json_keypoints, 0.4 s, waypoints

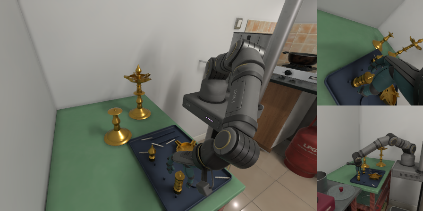R 465 276 75, 0 1 -100, 25 -97 0, 52, tips 13 7 104, 18 71 105, 4 73 105. Base. Camera 664 483 467, -44 -76 -48, -88 48 4
{"arm": {"points": [464.6, 275.5, 195.5, 456.1, 311.3, 75.7, 474.3, 241.3, 75.3], "thumb": [12.7, 6.7, 104.5], "index": [17.8, 70.8, 105.2], "middle": [3.5, 72.5, 105.2]}, "base": [0.0, 0.0, 0.000]}

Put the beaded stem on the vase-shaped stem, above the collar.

{"arm": {"points": [464.5, 275.6, 195.5, 457.7, 304.8, 75.7, 472.6, 248.0, 75.3], "thumb": [12.7, 13.3, 104.5], "index": [17.8, 62.9, 105.3], "middle": [3.6, 64.5, 105.2]}, "base": [0.2, -0.1, 0.000]}
